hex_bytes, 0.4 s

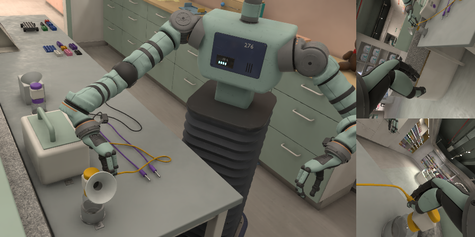R -120 579 660, 19 95 -25, 65 -31 -69, 7, tips 14 30 104, 18 50 106, 3 48 105. L 403 558 631, -7 94 -33, 94 17 30, 26, tips 13 -20 104, 18 -58 105, 3 -59 105. Base. Camera 708, 6 51 86, 99 -11 0

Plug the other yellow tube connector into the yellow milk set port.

8498018108384FE86ED7F81970184B80C8CA82B7FD8978228037FD7FE800800800AD58008008008008008008008008008037FE7FF
